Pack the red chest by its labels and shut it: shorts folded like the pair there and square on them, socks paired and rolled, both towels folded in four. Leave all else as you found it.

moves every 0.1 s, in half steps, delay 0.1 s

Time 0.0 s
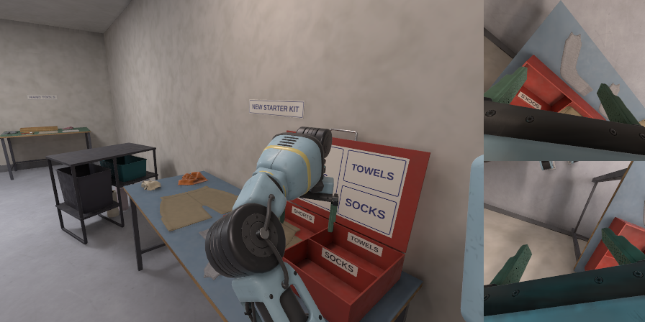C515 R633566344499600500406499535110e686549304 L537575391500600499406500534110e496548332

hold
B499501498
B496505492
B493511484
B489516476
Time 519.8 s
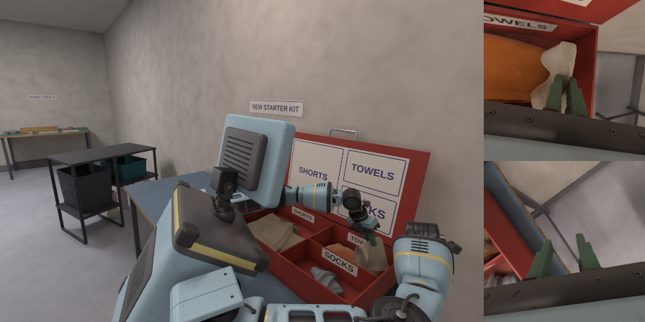C515 R635635396533594509526500404036e567598335 L632642468547588492541471414009e532600495

L500518506
L488516519496502496500
L481514526496502496500e482498554
L480512528e485500546
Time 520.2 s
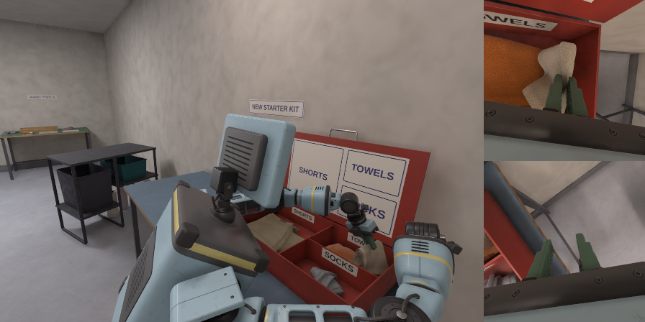C515 R635635396533594509526500404036e567598335 L632646468549586488538466414009e531604500

L481508526496500499500e486504542
L481510526
L481506529
L479508529
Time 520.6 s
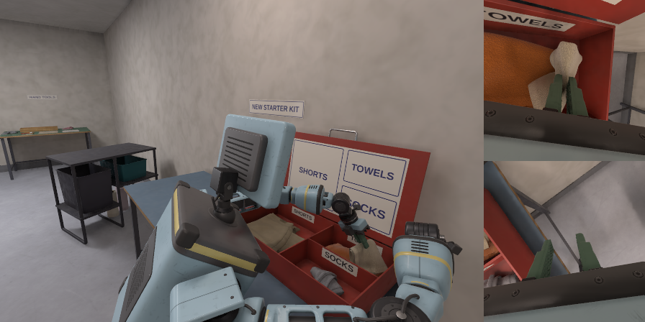C515 R635635396533594509526500404036e567598335 L628648475550585486537463415009e527604510

L479508529
L480508528
L481508526
L481508526
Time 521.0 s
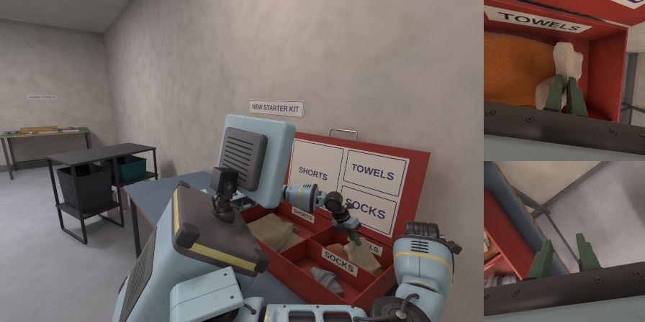C515 R635635396533594509526500404036e567598335 L623650482550585486537463415009e523605518

L488504516
hold
L500500500
hold
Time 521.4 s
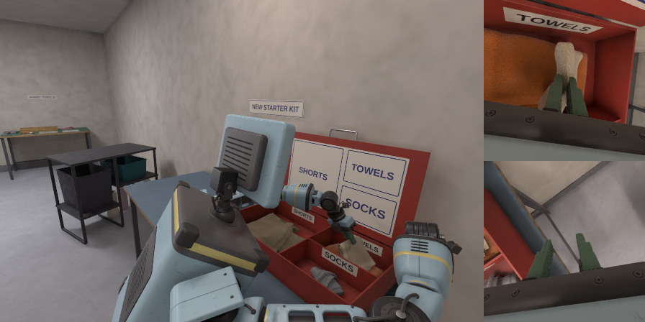C515 R635635396533594509526500404036e567598335 L620651485550585485537463415009e521605522

L500500500500500500500
hold
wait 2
L496510507501500501500
L492520514503498503500
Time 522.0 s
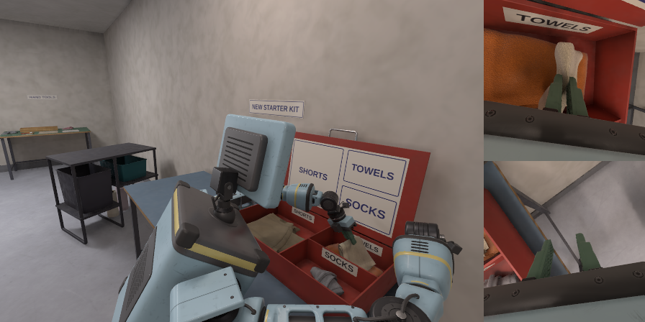C515 R635635396533594509526500404036e567598335 L620651485550585486537464415009e521605521

L489524517504498504500
L488524516504498504500
L488524516504498501500
L489522515504498501500e496498507
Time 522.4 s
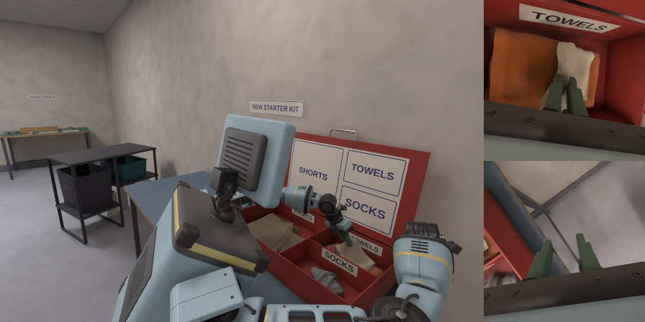C515 R635635396533594509526500404036e567598335 L618657489548587490540468414009e520607523

L491520513504498504500
L493518510503498503500
L493520510503498503500
L492516509503498503500
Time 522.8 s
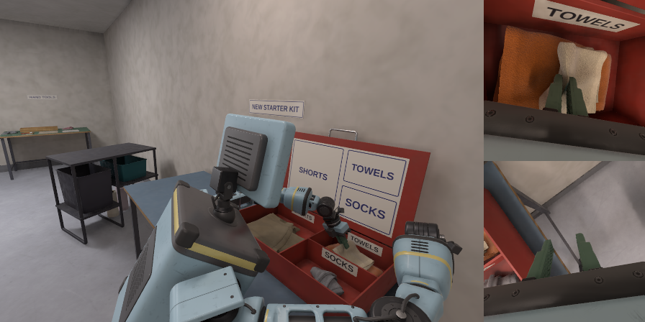C515 R635635396533594509526500404036e567598335 L616661492547588493541471414009e519607524

L492516509504498504500
L495518509504498504500
L495520509504498501500
L495518509504498501500
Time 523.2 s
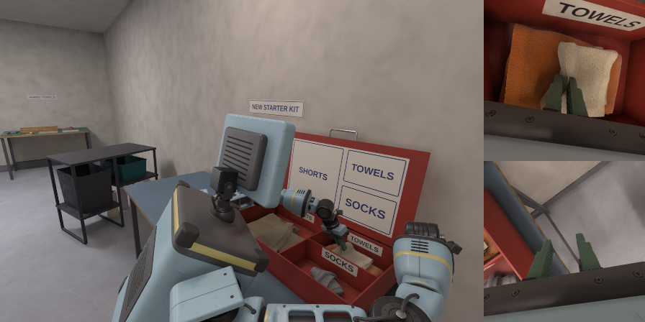C515 R635635396533594509526500404036e567598335 L614665494545589496543475413009e519608525

L496510507
hold
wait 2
L500498500
L501496499501500501506
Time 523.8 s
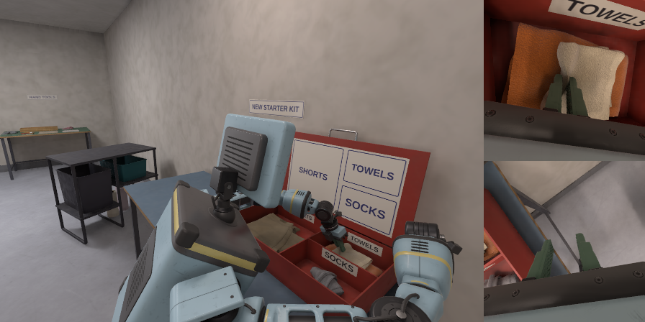C515 R635635396533594509526500404036e567598335 L614667495544590497544476413009e518609525

hold
L501498496500500500507
L501498496
L501496499500500500508
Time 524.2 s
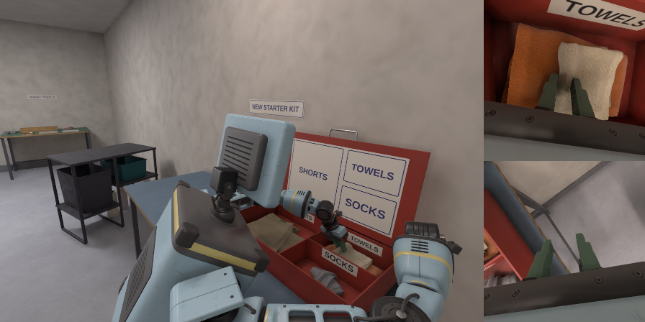C515 R635635396533594509526500404036e567598335 L614666494544590498544476413022e518609525

L501496499
L501496499
L500490500501500501500
L497484503503498503500
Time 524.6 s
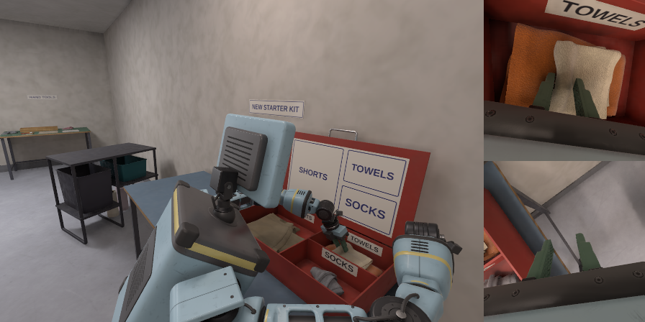C515 R635635396533594509526500404036e567598335 L614665494544590498544476413030e519609524

L497482503503498503500
L497484503503498503503
L496484507
L493486510501500501500
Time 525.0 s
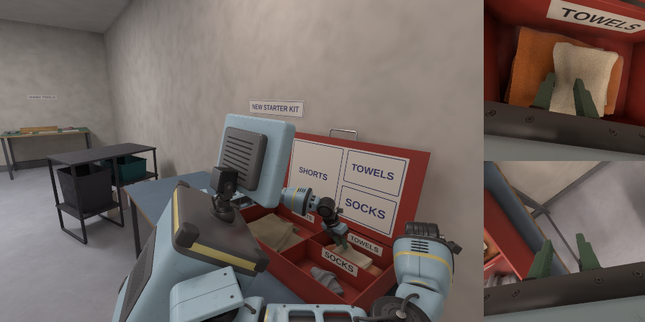C515 R635635396533594509526500404036e567598335 L614662495542591500545479413032e519606524

L492488512503500503500
L491488510503498503500
L492488512
L492486512504498501503
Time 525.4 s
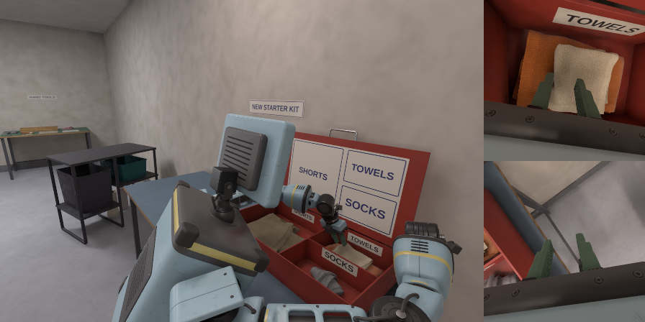C515 R635635396533594509526500404036e567598335 L612659497541591502546481413033e518605525

L490476505506498503500
L489468498507498504500e498472496
L486464495509498502500e497468497
L486462495509496502500
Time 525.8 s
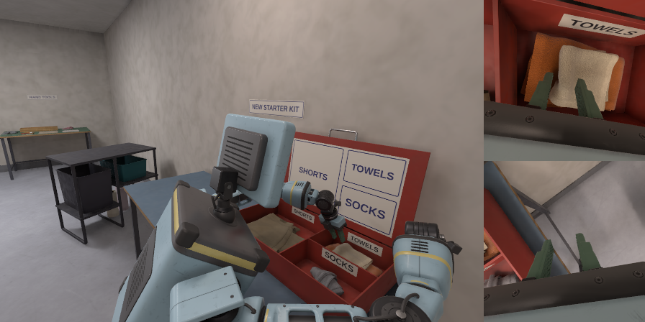C515 R635635396533594509526500404036e567598335 L610655498540592505547484413036e517601525

L484456494509496502500
L484446491508498500503
L481444488507498498500
L482444487507496498503
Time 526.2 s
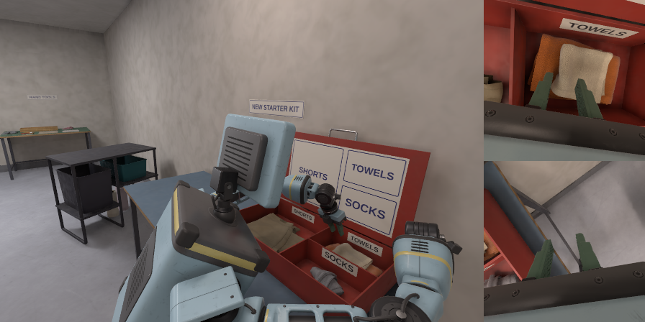C515 R635635396533594509526500404036e567598335 L607644496539591513550491414037e517594525

L484444488507498498500
L485448489507498498500e494464492
L490468493
L496490496503500500500
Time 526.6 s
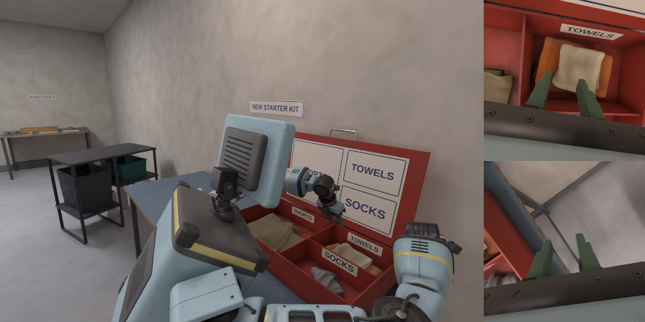C515 R635635396533594509526500404036e567598335 L603631494540590519551495414040e515587524

hold
hold
L485474502495494490500
L466450501491488481500
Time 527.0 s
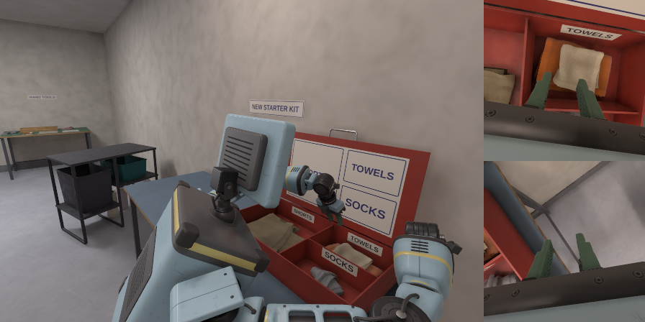C515 R635635396533594509526500404036e567598335 L602630493540590520551496414040e515586523

L459440503489486476500
L460442502489486476497
L463442499488486478500
L465442500488486478500e459482527
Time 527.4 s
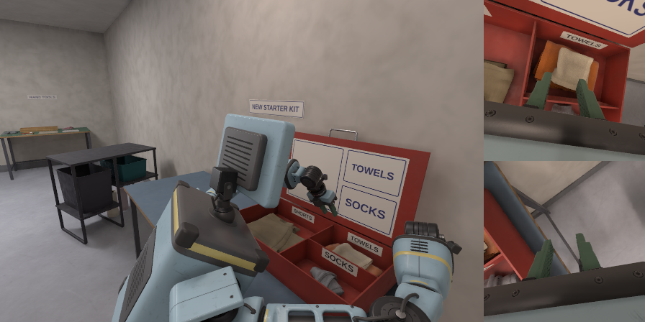C515 R634635396533594509526500404036e567598335 L594618494553583518558481421039e506583531

L462442503489486476500e457482526
L460442502489486476500e459486524
L462442500488486478500e463488520
L466446501489488479500e467488515
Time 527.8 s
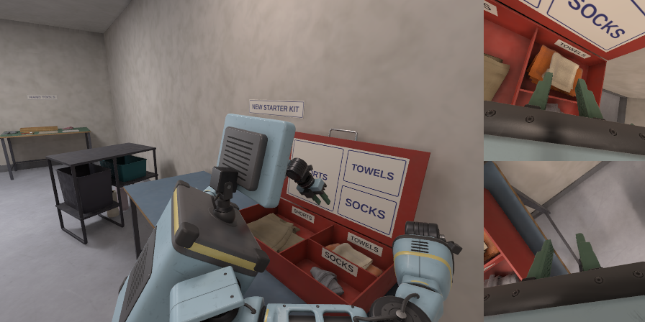C515 R635635396533594509526500404036e567598335 L586605494565574518561463430037e496579537

L479468499495492487500
L493490499
L501500501500500500500
hold
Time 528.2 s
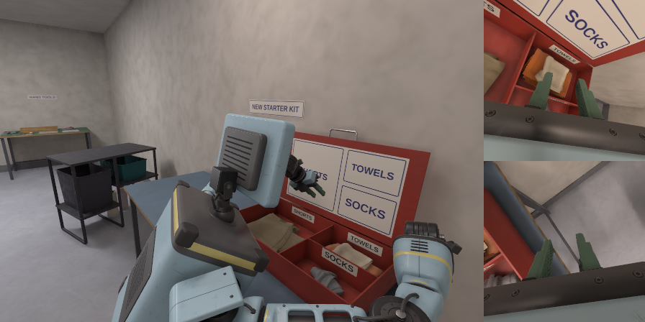C515 R634635396533594509526500404036e567598335 L581598494571567519561454435037e492577539

L500498503499500499500
L503480508495494490500
L504460517491488481497
L505452521489486476500
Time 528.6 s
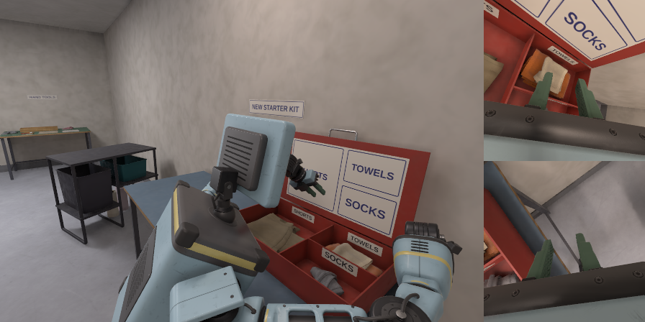C515 R635635396533594509526500404036e567598335 L582596495573565519560451437037e491578540

L504452522488486475500
L505452521488486475500
L505450521489484474500
L507450522489484474500
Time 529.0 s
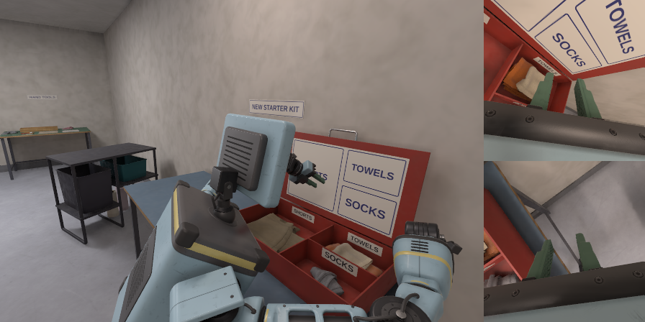C515 R635635396533594509526500404036e567598335 L582587499581554522557437447034e487578542

L507452522489486476500
L507452522489486476500
L505450521489486474497
L505450521489486474500
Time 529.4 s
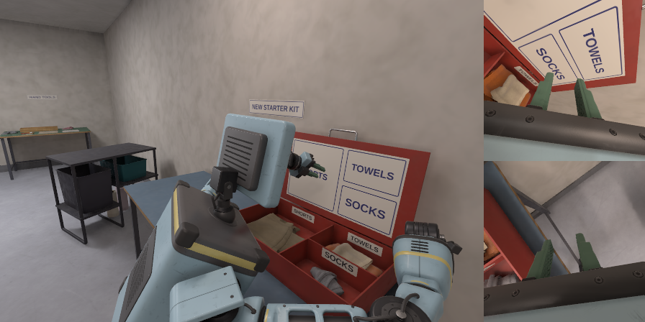C515 R635635396533594509526500404036e567598335 L584574504588538528547421461034e486578543

L507452522489484476500
L512454528488484475500
L520452532488484472500
L524452536489484474500
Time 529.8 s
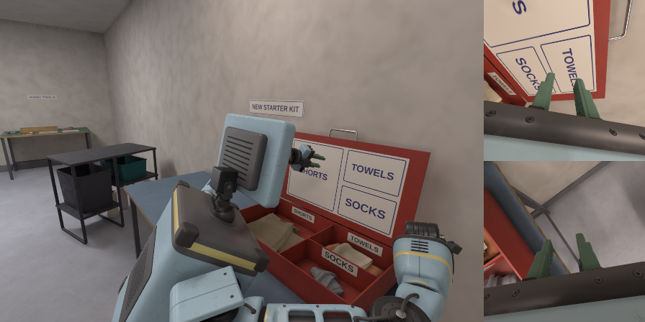C515 R635635396533594509526500404036e567598335 L585565509590526535536411471031e487578542

L524452536489484474500
L524452536488484472500e512494490
L524452533488486472500
L523452534489486474500
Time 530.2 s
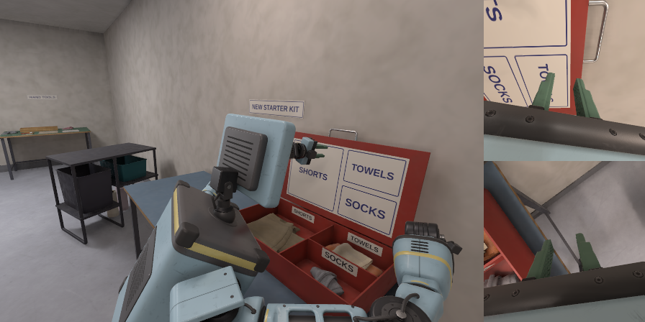C515 R635635396533594509526500404036e567598335 L591553518588509546517403485031e490578541

L521456533489486476500
L512474519492490485500
L503492506
L500500500
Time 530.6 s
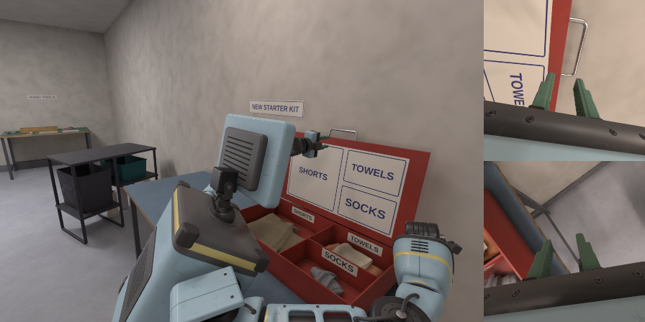C515 R635635396533594509526500404036e567598335 L595544524584498554502400493031e493577538

L500500500
L503498503
L520490516500498497500
L538482532497496494497
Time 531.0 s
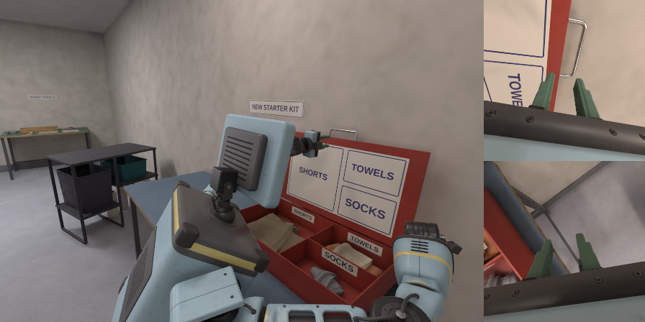C515 R635635396533594509526500404036e567598335 L595544524584498554502400493031e494577538

L545480539497496494500
L547480538498498493500
L545478539498498493500e522492479
L541480535497496494500
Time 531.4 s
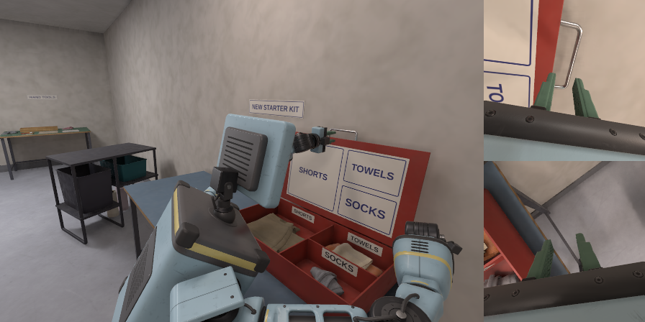C515 R635635396533594509526500404036e567598335 L606539533582495557497400495028e499577534

L524486522498498496500
L507496507
hold
hold
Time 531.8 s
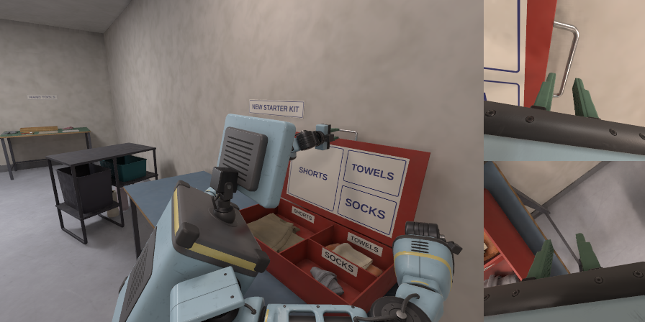C515 R635635396533594509526500404036e567598335 L610537537581493558495400496028e502576531

L513498504499498501500
L527494509
L533494509499498501500
L530494509499498501497
